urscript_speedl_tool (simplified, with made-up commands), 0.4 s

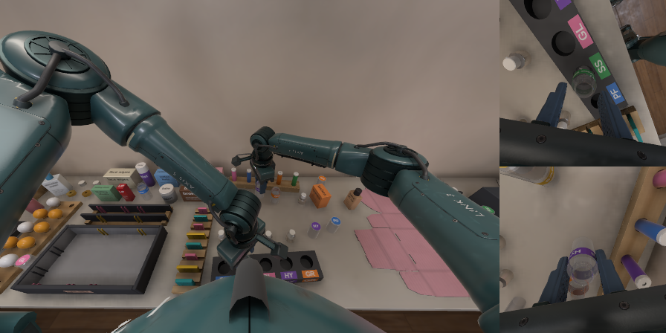R 39 472 422, 0 100 1, -33 -1 94, 34. L -16 466 173, 0 100 1, -66 1 -75, 42. Base. Head 0 41. Camera 1405, 0 66 75, 100 0 0

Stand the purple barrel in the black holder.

right: speedl(in_tool([0.003, -0.028, -0.202, 0.00, 0.01, -0.34]), a=5)
right: rq_move(184)
left: speedl(in_tool([-0.159, 0.024, -0.134, 0.00, 0.00, 0.00]), a=5)
left: rq_move(143)
set_base([0.000, 0.000, 0.000])
set_head([0.00, 0.00])
